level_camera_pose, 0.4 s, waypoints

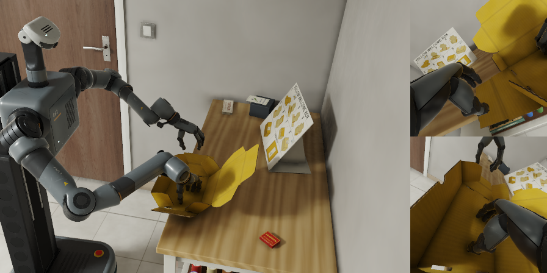R -17 1072 1276, 1 100 0, 42 0 91, 66, tips 16 6 124, 27 88 125, 6 89 124, -17 94 121. L -3 1014 1539, 19 98 -8, -97 20 11, 53, tips 17 -12 124, 27 -81 125, 6 -82 125, -16 -82 121. Base. Camera 1870, 3 53 85, 100 -6 0
R496768569501600500542500591066t500500500i500500500m500500500r500500500 L499753635519598492403520511053t500500500i500500500m500500500r500500500 B500500500

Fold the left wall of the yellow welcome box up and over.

R495772568500600501542499591073t501497500i501505500m500504500 L499755637528596496405528512053t501500500i500501499
